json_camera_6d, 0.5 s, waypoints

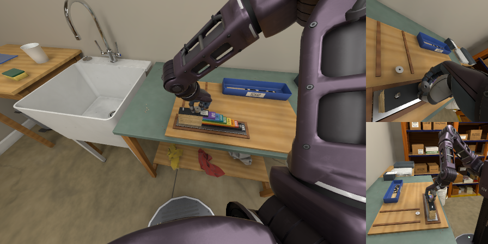R 57 -52 479, 0 62 79, 84 -43 34, 23, tips 13 22 105, 20 56 105, 5 57 106, -9 36 47, -18 35 43. Base. Camera 1304, 0 -62 -79
{"arm": {"position": [0.057, -0.052, 0.479], "rotation": [-0.549, -0.656, 0.517, 0.836, -0.431, 0.340], "gripper": 0.023, "thumb": [0.013, 0.022, 0.105], "index": [0.020, 0.056, 0.105], "middle": [0.005, 0.057, 0.106], "ring": [-0.009, 0.036, 0.047], "little": [-0.018, 0.035, 0.043]}, "base": [0.000, 0.000, 0.000]}

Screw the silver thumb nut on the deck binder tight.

{"arm": {"position": [0.056, -0.051, 0.478], "rotation": [-0.997, 0.054, -0.049, -0.072, -0.780, 0.622], "gripper": 0.028, "thumb": [0.012, 0.019, 0.105], "index": [0.020, 0.059, 0.105], "middle": [0.005, 0.060, 0.106], "ring": [-0.009, 0.034, 0.052], "little": [-0.018, 0.034, 0.046]}, "base": [0.000, 0.000, 0.000]}
